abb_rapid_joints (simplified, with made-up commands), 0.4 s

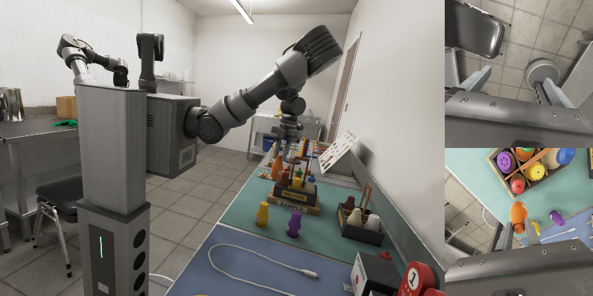R joints 10 132 -13 134 -62 36 153, 252 -488 215, -13 6 -99, -36 -93 -1, 25. L joints -18 131 18 112 -68 33 133, 416 477 237, 0 0 -100, 0 -100 0, 110. Torso joints 698. Base. Camera -633 -534 462, 92 30 -27, 34 -93 10
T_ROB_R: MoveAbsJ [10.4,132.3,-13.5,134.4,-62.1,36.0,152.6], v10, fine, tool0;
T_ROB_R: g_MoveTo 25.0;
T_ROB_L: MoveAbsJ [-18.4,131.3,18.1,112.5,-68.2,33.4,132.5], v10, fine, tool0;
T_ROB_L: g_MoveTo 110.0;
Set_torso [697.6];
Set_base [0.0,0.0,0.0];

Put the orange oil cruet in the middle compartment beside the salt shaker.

T_ROB_R: MoveAbsJ [18.7,135.8,-29.4,119.3,-68.8,41.5,142.6], v300, fine, tool0;
T_ROB_R: g_MoveTo 20.0;
T_ROB_L: MoveAbsJ [-18.5,131.4,18.2,112.4,-68.1,33.3,132.6], v10, fine, tool0;
Set_base [-0.1,0.0,0.0];
